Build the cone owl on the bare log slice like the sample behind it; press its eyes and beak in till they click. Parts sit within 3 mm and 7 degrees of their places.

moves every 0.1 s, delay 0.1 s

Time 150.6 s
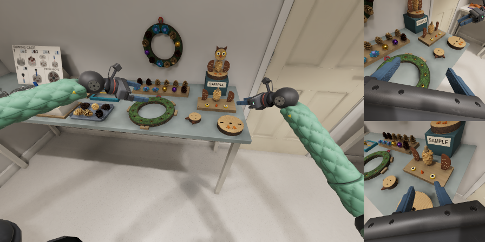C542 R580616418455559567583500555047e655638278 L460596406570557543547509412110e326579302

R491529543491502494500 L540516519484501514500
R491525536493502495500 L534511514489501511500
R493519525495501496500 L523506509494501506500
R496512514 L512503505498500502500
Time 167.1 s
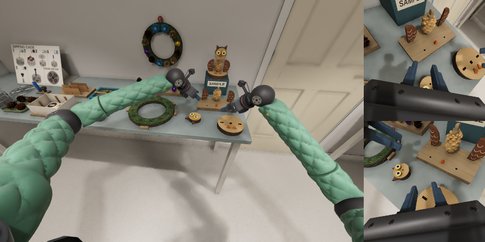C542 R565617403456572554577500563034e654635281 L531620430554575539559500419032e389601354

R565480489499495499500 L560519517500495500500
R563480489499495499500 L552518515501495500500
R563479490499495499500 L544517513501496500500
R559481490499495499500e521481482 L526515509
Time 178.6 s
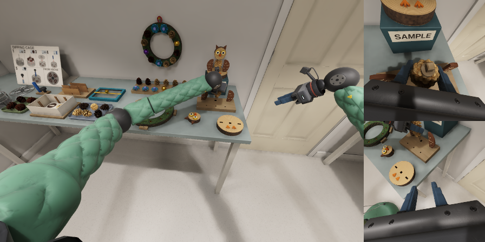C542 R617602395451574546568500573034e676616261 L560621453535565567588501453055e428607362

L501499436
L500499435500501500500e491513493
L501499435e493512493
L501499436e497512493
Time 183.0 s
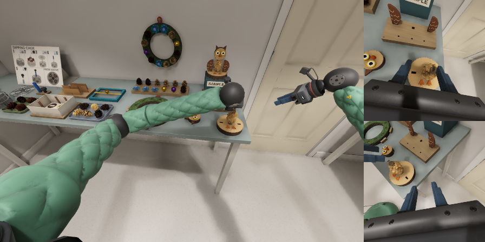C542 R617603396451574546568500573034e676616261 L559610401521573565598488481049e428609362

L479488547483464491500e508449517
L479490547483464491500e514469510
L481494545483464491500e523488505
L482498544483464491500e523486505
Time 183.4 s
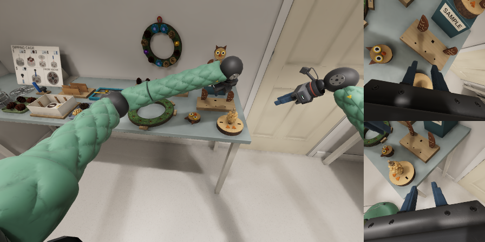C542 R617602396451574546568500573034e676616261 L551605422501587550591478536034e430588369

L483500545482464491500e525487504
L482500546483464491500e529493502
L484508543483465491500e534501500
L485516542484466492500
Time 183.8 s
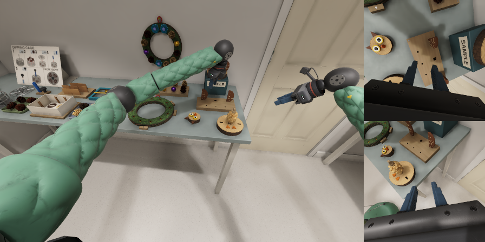C542 R617603396451574546568500573034e676616261 L544605441494597524556484581034e438584370

L487523535487471493500
L490525527490478494500
L494521516494487496500
L498513505499495499500
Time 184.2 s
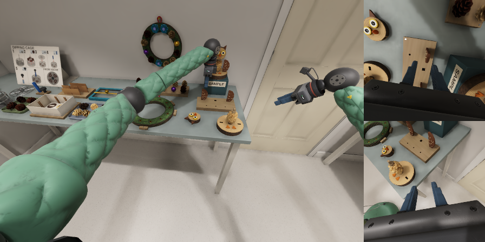C542 R617603395451574546568500573034e676616261 L538614456499600501516499599034e448585370

L499506499501499500500
hold
hold
hold
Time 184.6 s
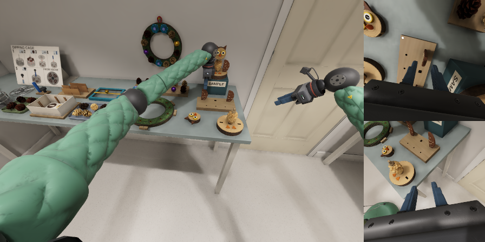C542 R617603395451574546568500573034e676616261 L538618458500600500512500599034e449586370

hold
L499506499500500500493
L498513499500500500488
L498520499
R499498499 L498521499
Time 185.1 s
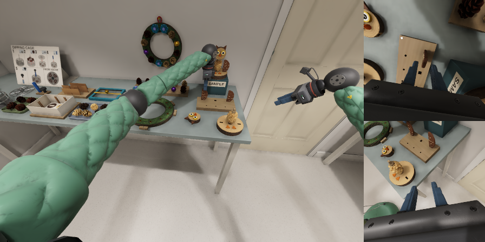C542 R617603395451574546568500573034e676616261 L538621458500600500512500599021e449588369

L499516498
L499508498
L499502498
L499500499
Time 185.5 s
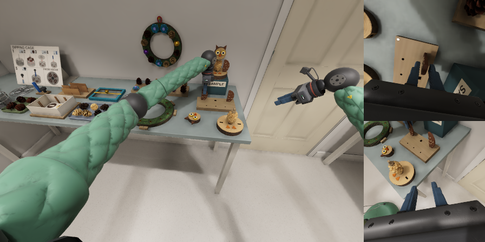C542 R617603395451574546568500573034e676616260 L538628458500600500512500599022e449591368

hold
L499498499500500500478
hold
hold
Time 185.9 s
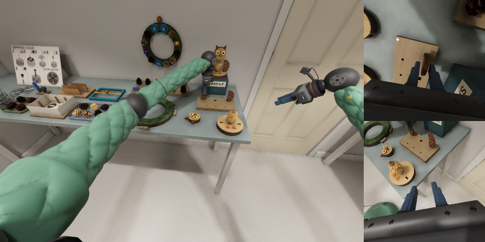C542 R617603395451574546568500573034e676616261 L538629458500600500512500599022e449591368

hold
hold
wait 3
L499495499
L499490499
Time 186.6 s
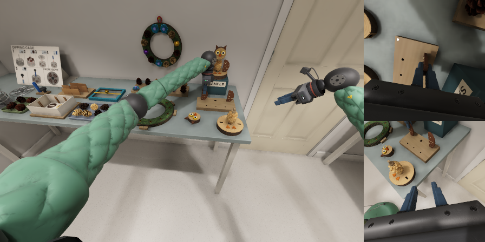C542 R617603395451574546568500573034e676616261 L538628458499600500512500599007e449591368

L499483499
L499479498500501499500
L500479494500508499500
L501482490500517500500
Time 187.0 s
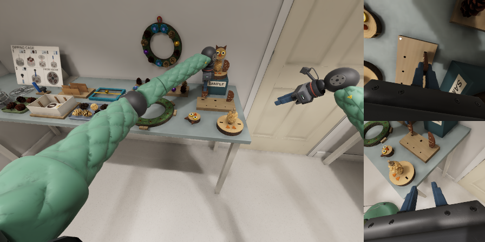C542 R617603395451574546568500573034e676616261 L538621457500600500516500599007e448588369

L504488483500529500500
L507494477500538500500
L508498474500543500500e500504499
L508498473500546500500
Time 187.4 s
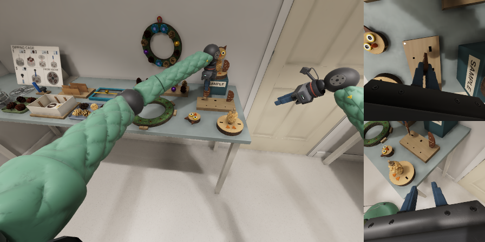C542 R617602395451574546568500573034e676616261 L541618449500600500562500579007e444587370

L507499473500546500500
L507498473499546500500
L507498474499545499500
L508498474499546499500
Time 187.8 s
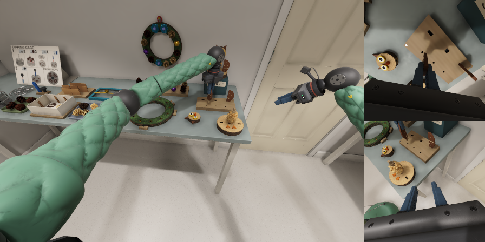C542 R617602395451574546568500573034e676615261 L544618439499600500595501532007e441587370

L508498474500546500500
L508498473500546500500
L507498473500545500500e502502499
L507498473500546499500e503501500
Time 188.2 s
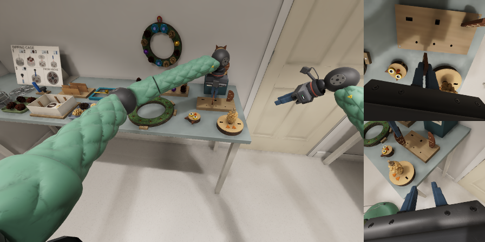C542 R617602395451574546568500573034e676616261 L548618427500600501591501459007e437586370

L507498474500545499500e503498501
L507498474500546500500e503496501
L508499474499546500500e505497501
L508498474499545500500e505496501
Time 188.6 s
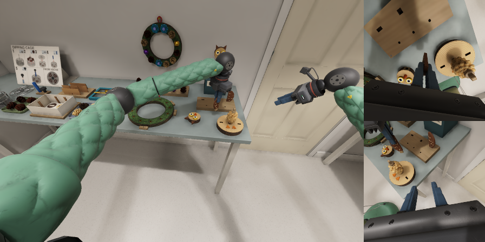C542 R617602395451574546568500573034e676616261 L552618417500600501545500411007e436584370

L507499475500542500500e505500500
L506500477500540500500e505499500
L504502483500529500500
L502501490500517500500
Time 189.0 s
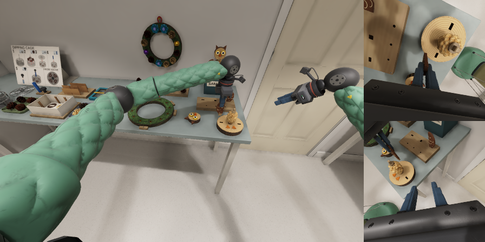C542 R617603395451574546568500573034e676616261 L555619409500600501496501400007e435583371

L501500495
L500499498499502499500
L499499499
L498498499500500500500
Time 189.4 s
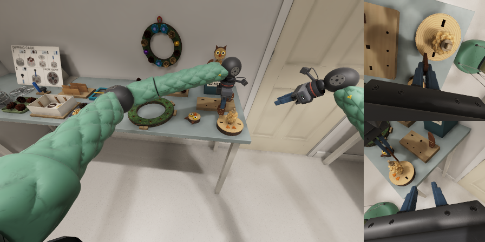C542 R617603396451574546568500573034e676616261 L555620407501600500486500401007e435583370

L499499497
L499500488
L499502479
L499501480
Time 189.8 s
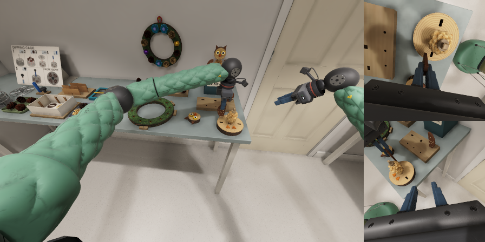C542 R617603395451574546568500573034e676616261 L555620403500600500486500401007e434584370

L499501485
L499502492
L499505497
L499506499
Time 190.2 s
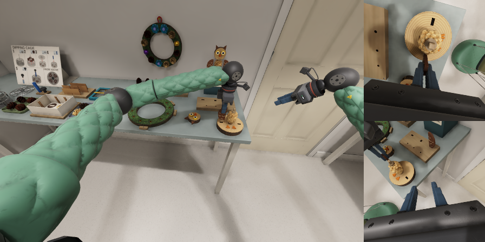C542 R617603396451574546568500573034e676616261 L555622399500600500486500401007e434585370

L499507499
L498509499
L498511499
L499507499
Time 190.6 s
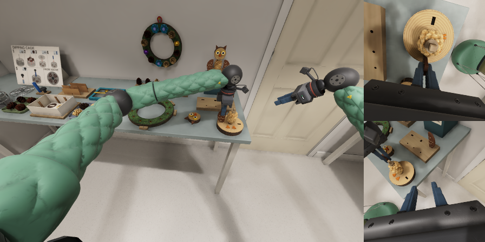C542 R617603396451574546568500573034e676616261 L555627399500600500486500401007e433588369

hold
hold
L499499500500500500525
hold
hold
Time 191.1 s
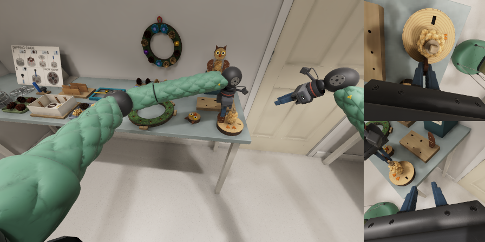C542 R617603396451574546568500573034e676616261 L555627399500600500486500401013e433588370

L499499499
hold
hold
hold
hold
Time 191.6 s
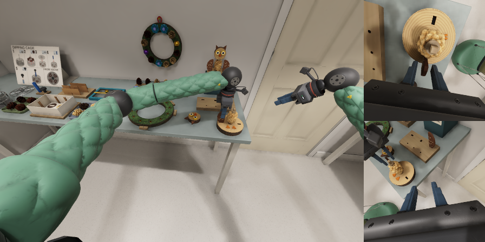C542 R617602396451574546568500573034e676616261 L555627399500600500486500401032e433588369

R494500507500497500500 L499490499
R489503516500494501500 L498479499
R482506529500491501500 L495467500500499499500
R477508538501488502500 L489461501501498497500
R472509543501486502500 L475467504501495493500
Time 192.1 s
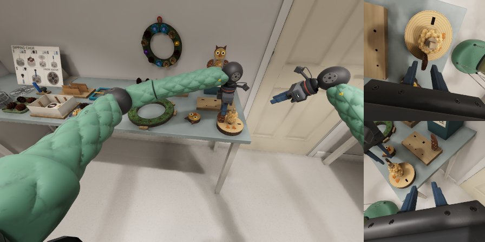C542 R611605404446573541561501580034e669618274 L554618399501600500487500401032e431583371

R472509545502486502500 L460478507502492489500e456509493
R472509545502486501500 L448488509502490487500
R472509545501486502500 L443491510502489485500
R473509544501485502500e457496556 L441492511502488485500
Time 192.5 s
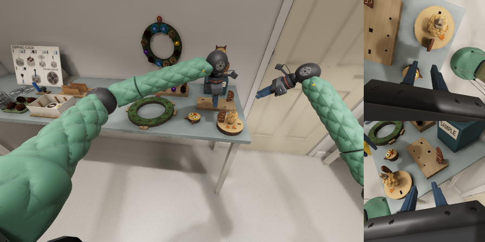C542 R600610423436571529542501591034e655619295 L537610402516599504500504400032e406587365

R474510543502486502500 L442494511502488485500
R474511544502486502500 L442493511503487484500
R475510543501487501500 L441492512503487484500
R476511535501489501500 L442492511502488485500
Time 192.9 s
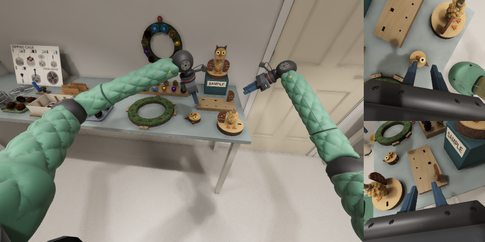C542 R590615442428568516522501598034e639614315 L514607407537592513519506402032e379593351

R479513525501492501500 L442492511502488485500
R486513513501496500500 L442492511502488485500
R492509505 L441492512502488485500
R498505500 L449493510502490487500
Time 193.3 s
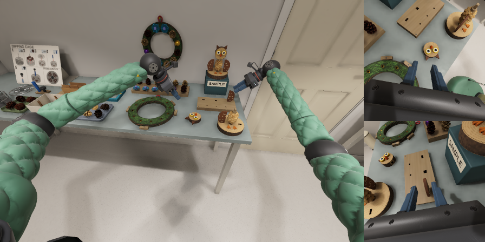C542 R583620451426567509512500599034e631611323 L490604412553582524537503407032e356595332

L457494509502492491500
R501500499 L472495505501496495500
L484497503
L495498501
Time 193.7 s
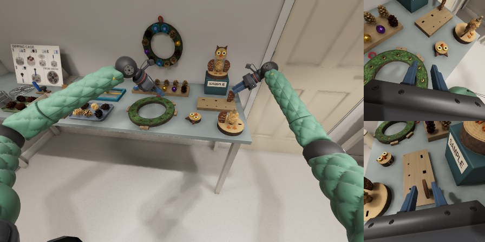C542 R582621452427567509512500599034e631612323 L474603416559574530546500411032e346595323

hold
hold
hold
hold
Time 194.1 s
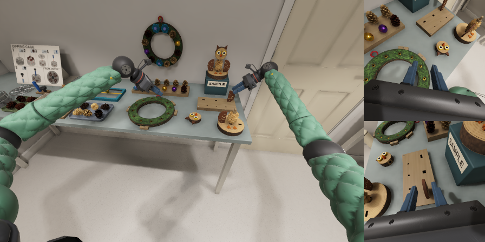C542 R582621452427567509512500599034e631612323 L473603416559575530545500411032e345594322

hold
R502498499
R503498498 L503499498
hold
hold
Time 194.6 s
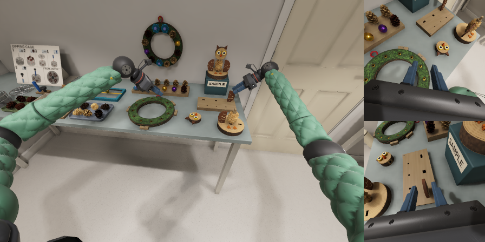C542 R583621452427567509512500599034e632612323 L473603416559575530545500411032e346595323

hold
R498504499500500500492
R496510500500500500488
R494516500
R493516500
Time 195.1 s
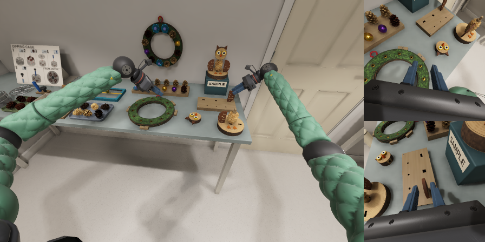C542 R582624452427568509512500599022e631613323 L473603416559575530545500411032e345595323

R495512500
R498506499
hold
hold
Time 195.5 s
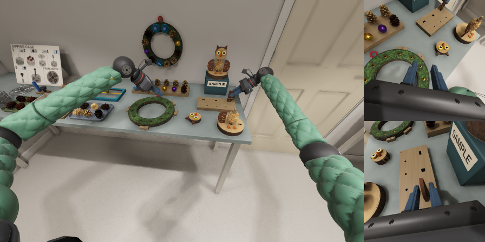C542 R579629452427567509512500599022e630615322 L473603416559575530545500411032e346595323

R501498499500500500478
hold
hold
hold
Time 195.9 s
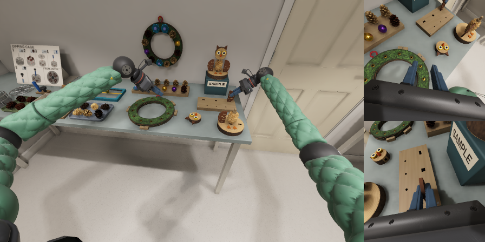C542 R579629452427568509512500599007e629615323 L473603416559575530545500411032e345595323

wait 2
R501495499
R501491499
R501484498e492494509
R501479496
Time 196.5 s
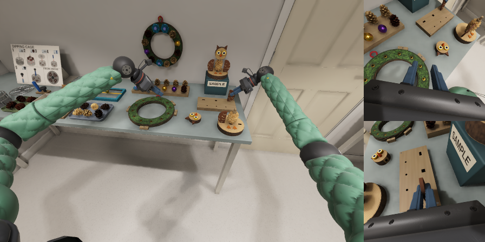C542 R580626452427568509512500599007e629614323 L473603416559575530545500411032e345595323

R501478489
R504482478
R507489461
R510494447500500501500
